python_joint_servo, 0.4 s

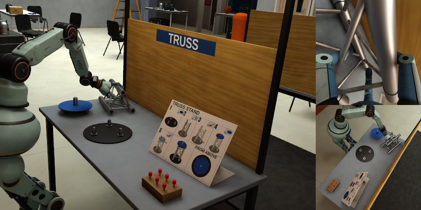R joints -17 55 89 -121 45 -163, 685 71 815, 79 -37 -49, 2 -79 62, 62, tips 0 -48 145, 31 18 142, -29 18 141. Torso joints 258. Base. Camera -683 -1479 1484, 70 63 -33, 68 -73 6
arm.servo_j([-0.298, 0.968, 1.561, -2.113, 0.786, -2.850])
arm.gripper.move(0.062)
arm.move_thumb(0.000, -0.048, 0.145)
arm.move_index(0.031, 0.018, 0.142)
arm.move_middle(-0.029, 0.018, 0.141)
torso.move(0.258)
base.move(0.000, 0.000, 0.000)

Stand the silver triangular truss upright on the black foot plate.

arm.servo_j([-0.302, 0.855, 1.617, -2.056, 0.755, -2.917])
arm.gripper.move(0.047)
arm.move_thumb(0.000, -0.023, 0.141)
arm.move_index(-0.002, 0.000, 0.129)
arm.move_middle(0.001, 0.000, 0.130)
